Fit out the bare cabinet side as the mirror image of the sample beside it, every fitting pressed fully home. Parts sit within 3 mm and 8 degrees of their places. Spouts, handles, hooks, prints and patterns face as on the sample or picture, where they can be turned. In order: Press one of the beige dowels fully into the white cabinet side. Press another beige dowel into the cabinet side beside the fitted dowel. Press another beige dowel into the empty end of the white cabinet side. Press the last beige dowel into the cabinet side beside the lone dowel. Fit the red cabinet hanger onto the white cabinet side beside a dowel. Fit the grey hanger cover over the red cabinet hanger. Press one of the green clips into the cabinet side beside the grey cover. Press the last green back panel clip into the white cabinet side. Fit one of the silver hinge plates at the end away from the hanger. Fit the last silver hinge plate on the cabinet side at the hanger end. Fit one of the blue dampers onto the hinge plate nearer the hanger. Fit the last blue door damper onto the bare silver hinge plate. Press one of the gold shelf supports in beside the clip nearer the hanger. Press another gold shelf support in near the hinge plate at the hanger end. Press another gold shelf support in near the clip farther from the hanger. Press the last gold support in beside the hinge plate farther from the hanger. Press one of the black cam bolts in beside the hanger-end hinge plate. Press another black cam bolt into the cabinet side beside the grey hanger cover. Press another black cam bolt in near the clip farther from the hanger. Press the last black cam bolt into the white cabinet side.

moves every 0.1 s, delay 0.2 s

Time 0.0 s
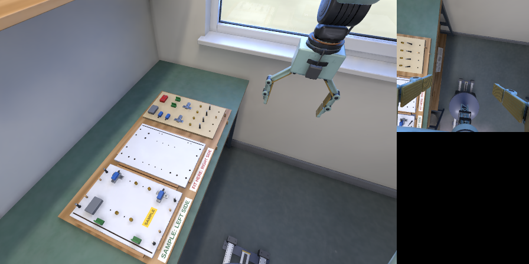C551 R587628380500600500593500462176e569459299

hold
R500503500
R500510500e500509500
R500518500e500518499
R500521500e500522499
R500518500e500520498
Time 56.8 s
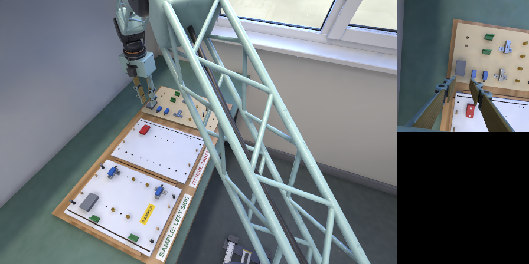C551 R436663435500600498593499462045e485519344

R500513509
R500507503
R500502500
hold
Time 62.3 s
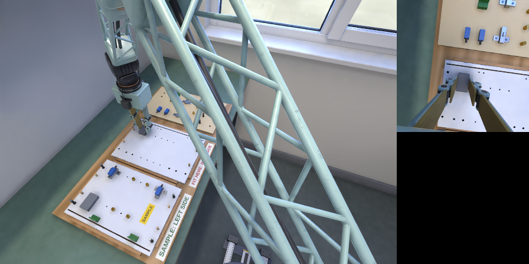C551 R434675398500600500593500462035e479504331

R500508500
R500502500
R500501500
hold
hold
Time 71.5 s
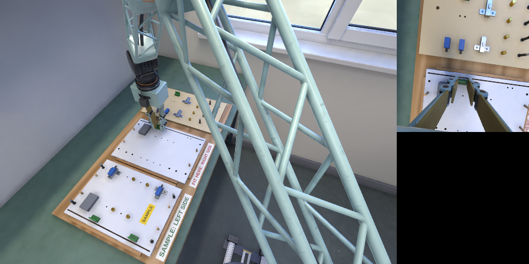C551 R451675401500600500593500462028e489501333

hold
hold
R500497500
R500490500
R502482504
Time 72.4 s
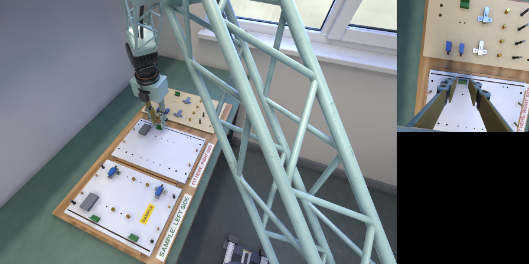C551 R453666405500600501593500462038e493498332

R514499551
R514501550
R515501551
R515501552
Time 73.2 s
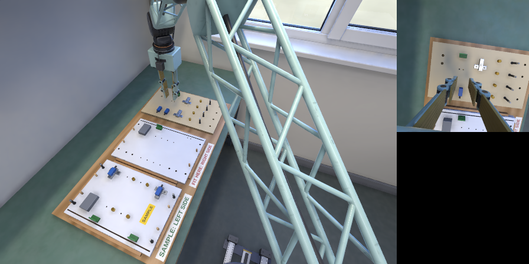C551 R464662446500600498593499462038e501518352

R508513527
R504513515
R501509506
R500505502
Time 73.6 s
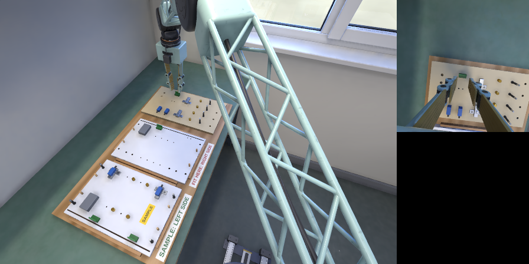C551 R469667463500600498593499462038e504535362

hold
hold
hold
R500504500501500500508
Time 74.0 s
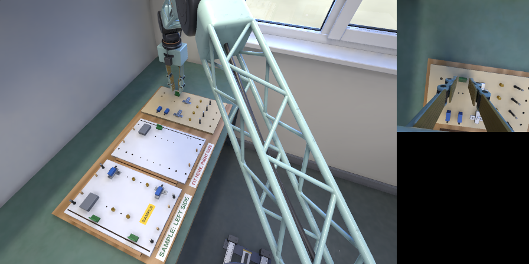C551 R470668464500600500593500462038e504535362

R499509500
R499514500
R500515500
R500512500
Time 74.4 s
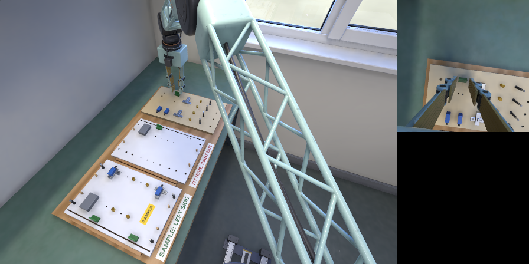C551 R469671464500600501593500462046e504536363

R500506500
R500502500
hold
hold
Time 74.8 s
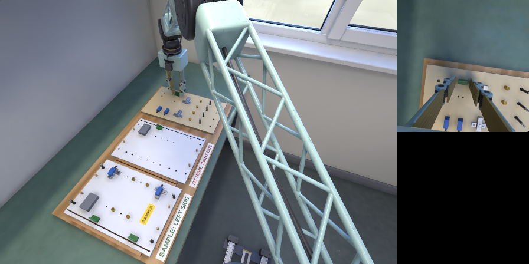C551 R469675464500600501593500462046e504538363

R500500500500500500460
R500500500500500500460
R500500500500500500460
R500500500500500500464
hold
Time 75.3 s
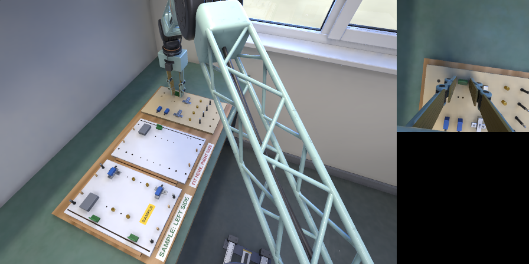C551 R469675464500600501593500462030e504538363

hold
R500496500
R500488500
R502481491
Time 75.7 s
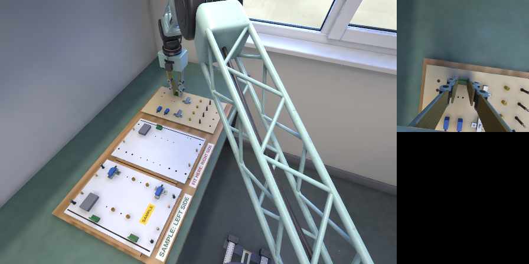C551 R469675464500600501593500462029e504538363

R506477476
R509479462499500500500
R511485453
R513494449
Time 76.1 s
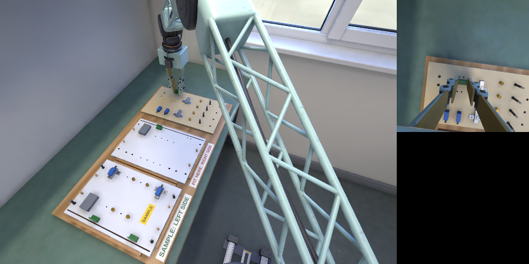C551 R471667457500600502593501462029e506523356

R513499448
R513499448
R513500448
R514500448
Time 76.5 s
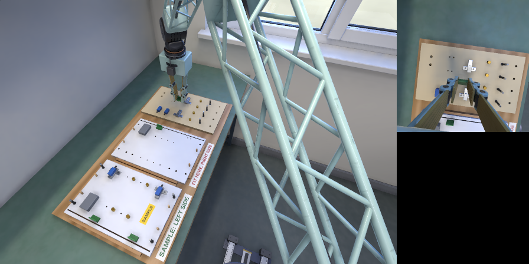C551 R476665435499600503593502462029e508504344

R514501448
R513501448
R513501448
R512502450
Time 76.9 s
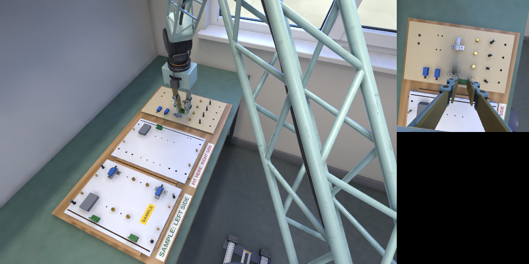C551 R482665412499600503593502462029e510491334

R511505453
R509509462
R507513474
R504512486
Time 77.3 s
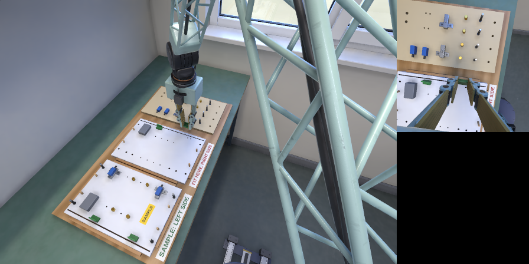C551 R487666390499600502593501462029e511484326

R501508496
R500504500
hold
hold
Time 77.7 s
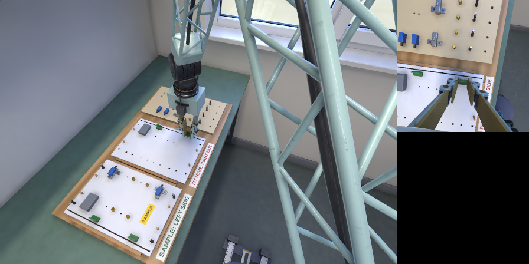C551 R488670385500600500593500462029e511485327

hold
R500503500
R500507500
R500508501
R501507501
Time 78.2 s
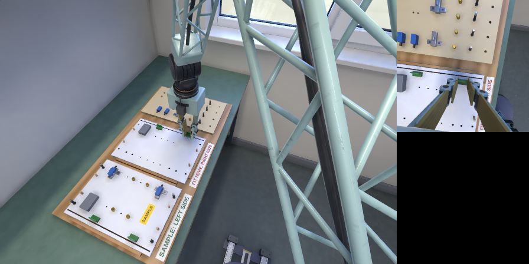C551 R488671385500600500593500462029e510486329

R501508500
R500510499
R500510499
R500512500
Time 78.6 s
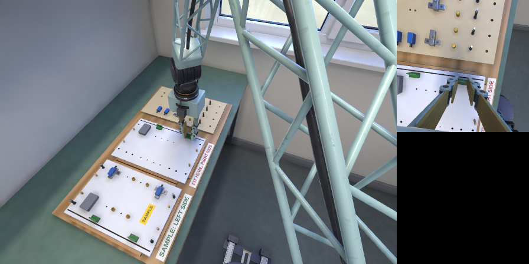C551 R489674386500600500593500462029e510488330

R500515500
R500517500
R500515500
R500511500
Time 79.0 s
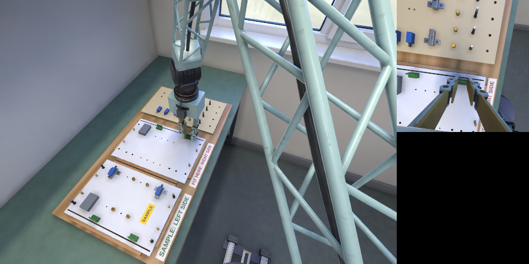C551 R488675386500600500592500462029e510488331

R500506500
R500501500
R500500500
hold
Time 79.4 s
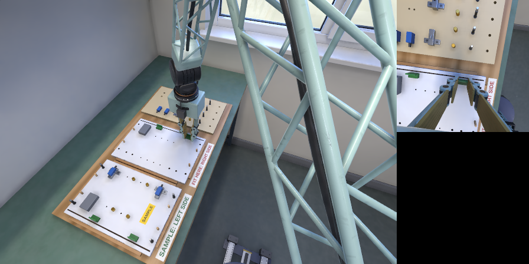C551 R489675385500600500593500462028e510488330

hold
R500500500500500500510
R500500500500500500509
hold
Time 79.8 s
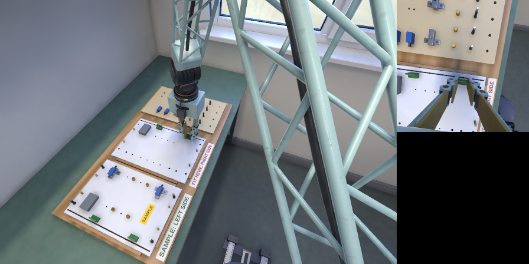C551 R488675385500600500592500462029e510488330

hold
hold
hold
R500496500
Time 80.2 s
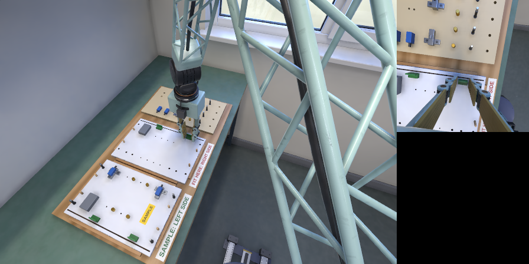C551 R489675385500600500593500462038e510488330

R500488500
R500477504
R499466513
R498468527
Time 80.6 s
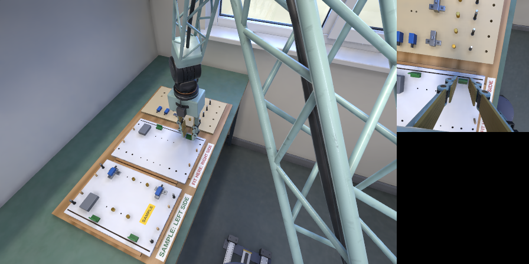C551 R489669386500600501593500462038e511485327

R496479543
R495491553
R495497556
R496500556
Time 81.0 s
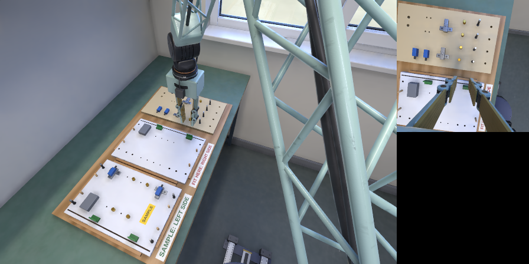C551 R487659403500600500593500462038e513486329

R495502557
R495502557502501500500
R495503556
R495508554
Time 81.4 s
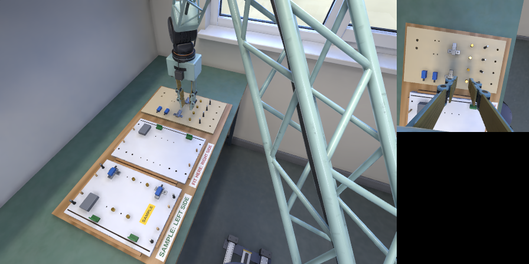C551 R485659427501600498592499462038e513499342

R496515549
R497520537
R498524518
R499520505
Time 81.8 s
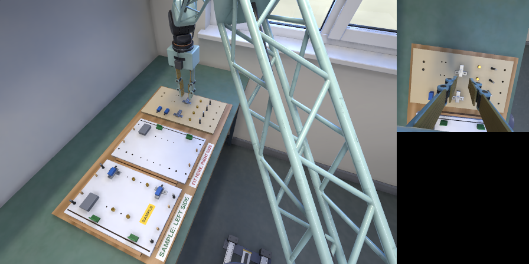C551 R484664447501600498592498461038e512516354

R500512501
R500505500
hold
hold
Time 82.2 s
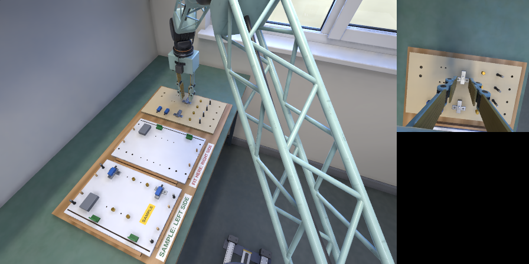C551 R483670449500600500592499461038e511519356

hold
R500506500500500500494
R499512500
R499513500
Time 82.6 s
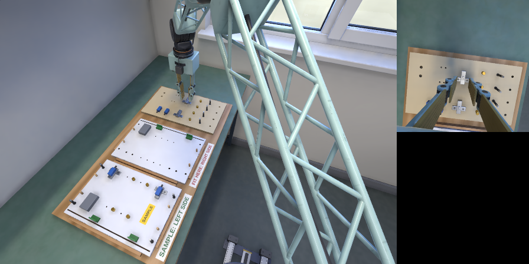C551 R483670449500600500592500461038e512518355

R500509500
hold
R500502500
R500500500
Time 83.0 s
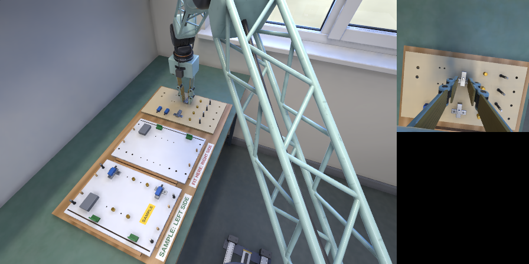C551 R483675449500600500592500461032e511521357

hold
R500500500500499500468
R500500500
hold
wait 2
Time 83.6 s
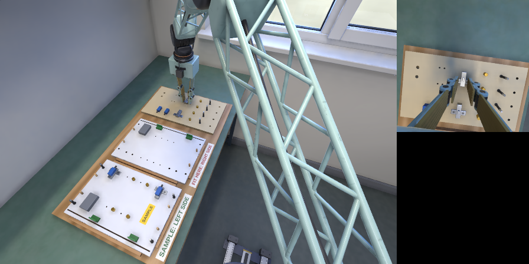C551 R483675449500600500593500462016e511521357

hold
R500499500
R500492500
R500484497
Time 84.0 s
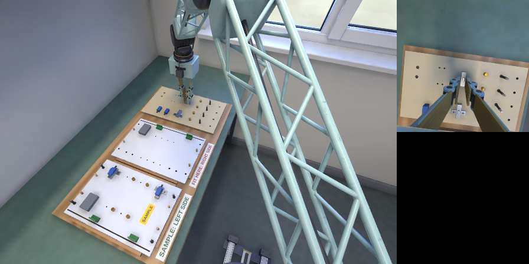C551 R483675449500600500593500462014e511521357

R498477484
R496476469
R496482456
R495490450
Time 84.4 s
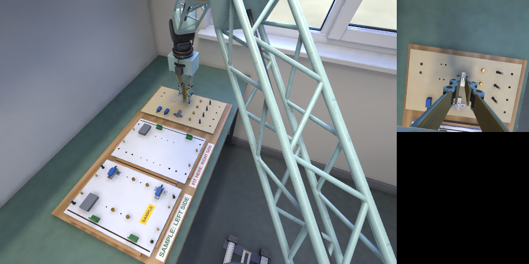C551 R483668444500600501593500462014e511515353

R495497447
R495499445
R495500446
R495500447
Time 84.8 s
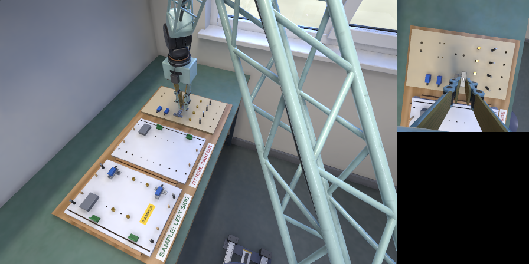C551 R480664419500600503593501462014e509496338

R494500446
R495500446
R495500446
R495500447
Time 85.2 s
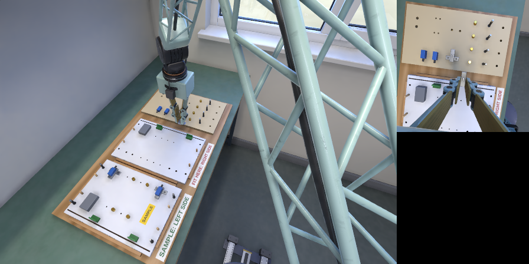C551 R478664398500600502593501462014e507488329

R494501446
R495500446
R495501447
R495501446
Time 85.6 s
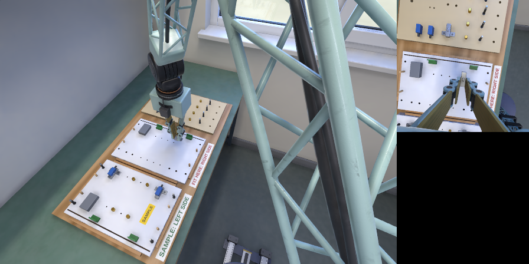C551 R475664371500600502593501462014e503478315

R494504450
R495507455
R497511467
R498512480
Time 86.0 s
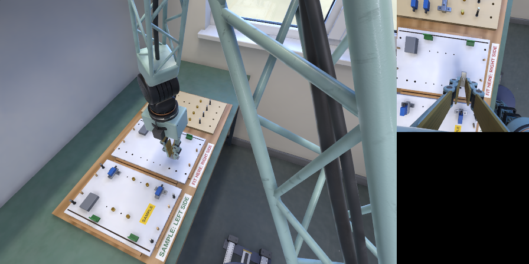C551 R473665352500600502592501462014e500474308

R499510492
R500506498
R500502500
hold
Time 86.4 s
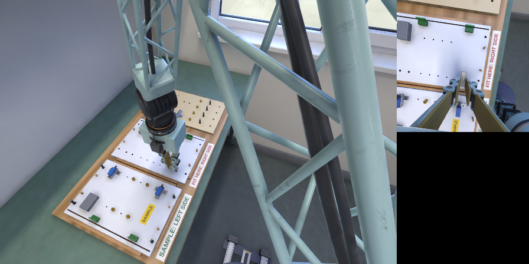C551 R472669344500600500593500462014e496475307

hold
hold
R500503500
R500505500
R500507501
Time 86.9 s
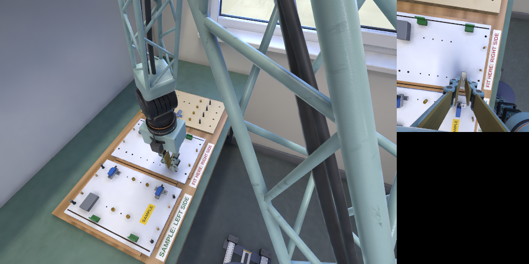C551 R472670344500600500593500462014e496475308

R500507500
R500508500
R500509500
R500510500500500501500
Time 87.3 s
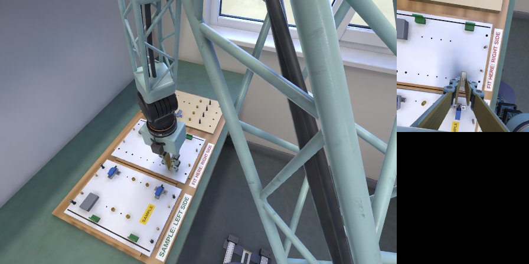C551 R472673344500600500592500462014e494478310

R500510500
R500512500
R500513500
R500511500
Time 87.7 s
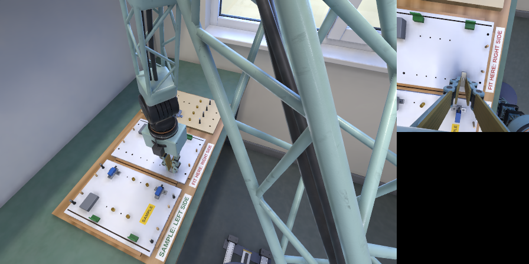C551 R472675344499600501593501462014e494479311

R500508500
R500504500
R500501500
R500500500
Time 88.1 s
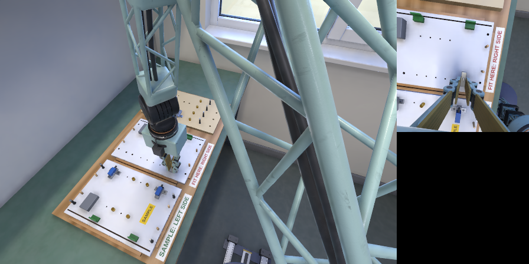C551 R472674344500600500593501462014e494478311

hold
hold
R500500500500500500517
hold
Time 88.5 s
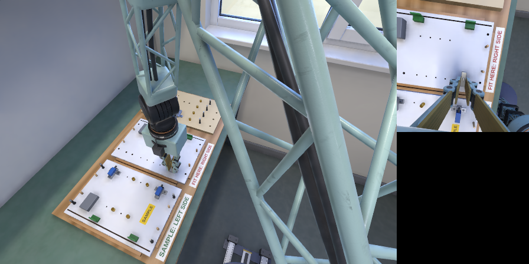C551 R472674344500600500593501462014e494478311

hold
hold
hold
hold
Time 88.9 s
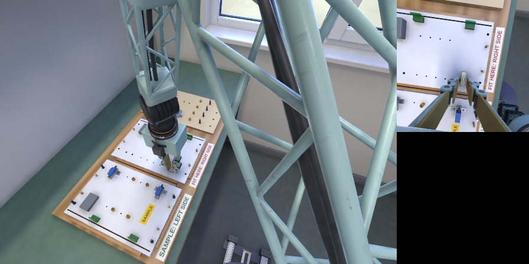C551 R472674344499600500592501462032e494478311

R500496500
R500489500
R500482509
R500478524
R500481539
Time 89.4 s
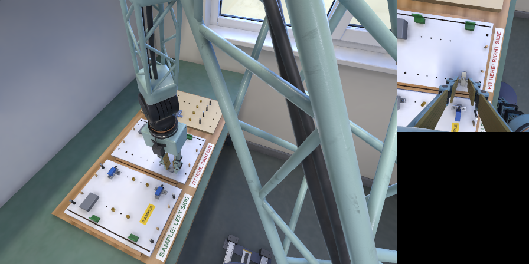C551 R472671344499600500593501462032e496476308

R500489548
R500496552
R501500553
R501500554
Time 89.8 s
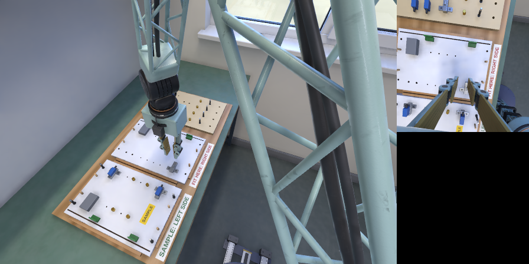C551 R472664362499600499593500462032e501477314

R500501553
R500501553
R500501553
R501501553
